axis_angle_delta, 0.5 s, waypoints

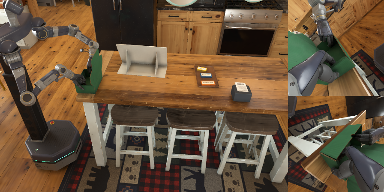R 487 -99 45, 61 -26 -75, 1 95 -32, 27, tips 15 32 124, 23 73 125, 6 74 125, -10 41 58, -21 41 53. L 486 116 42, 3 -10 -99, 3 99 -10, 3, tips 8 -32 124, 19 -51 122, 6 -50 123, -10 -44 56, -22 -42 51. Base. Camera 1146 -1553 1170, -10 78 -62, 99 11 -2

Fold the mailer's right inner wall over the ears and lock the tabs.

right position: 0.1 0.1 -0.3; rotation: -0.05 0.88 0.47 0.4; gripper: 2.1; thumb: 0.1 1.0 -0.2; index: 0.0 -0.1 0.0; middle: 0.0 -0.1 0.0; ring: 0.0 0.0 0.3; little: 0.0 -0.1 0.3
left position: -0.1 0.0 -0.5; rotation: -0.71 0.70 -0.07 1.2; gripper: 0.0; thumb: 0.3 -4.4 -2.2; index: 0.0 1.3 -0.7; middle: -0.3 1.8 -1.3; ring: 0.0 0.1 0.0; little: 0.0 0.0 0.0
base: 0.0 0.0 0.0
